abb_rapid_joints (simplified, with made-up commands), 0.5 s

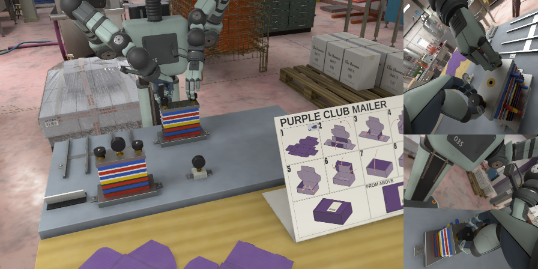R joints 136 18 35 99 0 -60 -106, 420 -54 171, 0 0 -100, -58 81 0, 25, tips 13 21 104, 20 58 105, 5 59 105, -9 34 53. L joints 154 16 43 132 30 5 -5, 420 52 172, 0 -1 -100, -92 38 0, 25, tips 13 -20 104, 20 -56 105, 5 -58 105, -8 -34 52. Torso joints 667. Base. Camera 1526 -209 648, -84 22 -49, 28 96 -4
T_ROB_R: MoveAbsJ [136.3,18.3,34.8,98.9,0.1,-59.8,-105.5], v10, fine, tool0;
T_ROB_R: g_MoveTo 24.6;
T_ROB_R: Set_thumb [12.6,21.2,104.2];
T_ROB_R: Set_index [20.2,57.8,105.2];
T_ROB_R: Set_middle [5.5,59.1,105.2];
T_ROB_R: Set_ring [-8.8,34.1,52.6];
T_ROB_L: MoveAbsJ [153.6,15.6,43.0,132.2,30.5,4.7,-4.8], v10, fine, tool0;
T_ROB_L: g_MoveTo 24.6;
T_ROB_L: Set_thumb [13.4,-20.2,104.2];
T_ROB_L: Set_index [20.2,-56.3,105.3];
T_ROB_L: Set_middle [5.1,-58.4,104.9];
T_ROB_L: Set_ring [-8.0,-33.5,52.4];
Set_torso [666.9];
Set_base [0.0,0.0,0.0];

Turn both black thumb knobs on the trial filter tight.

T_ROB_R: MoveAbsJ [146.8,28.2,38.1,124.4,14.4,-11.6,-54.5], v300, fine, tool0;
T_ROB_R: g_MoveTo 9.8;
T_ROB_R: Set_thumb [14.6,36.2,100.2];
T_ROB_R: Set_index [19.3,49.7,103.2];
T_ROB_R: Set_middle [4.5,52.1,102.2];
T_ROB_R: Set_ring [-8.8,35.1,48.8];
T_ROB_L: MoveAbsJ [143.3,29.1,37.2,117.9,9.8,-25.0,-71.1], v150, fine, tool0;
T_ROB_L: g_MoveTo 9.1;
T_ROB_L: Set_thumb [13.5,-34.0,100.6];
T_ROB_L: Set_index [18.8,-50.7,103.3];
T_ROB_L: Set_middle [5.1,-52.9,103.4];
T_ROB_L: Set_ring [-8.0,-34.1,48.5];
